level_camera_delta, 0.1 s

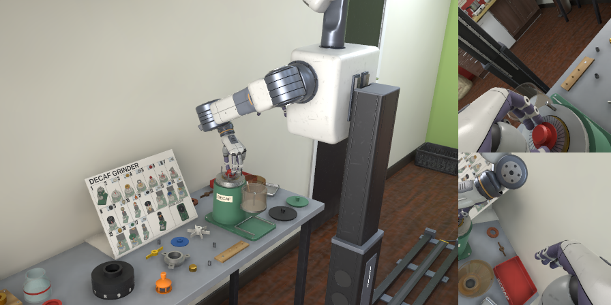R 201 566 1971, 0 100 0, -99 0 16, 96, tips 15 -12 123, 21 106 124, 4 106 125, -13 107 122, -28 104 102. L 29 741 1760, 0 100 1, -55 0 83, 30, tips 15 -24 125, 24 -69 125, 6 -69 125, -10 -41 62, -22 -39 57. Base. Camera 961, 1 36 93, 100 -3 0

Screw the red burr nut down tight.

R500500499500500500500t500500500i500500500r500500500 L500500499500435500499t500500500i500500500m500500500r500500502l500500503 B500500500
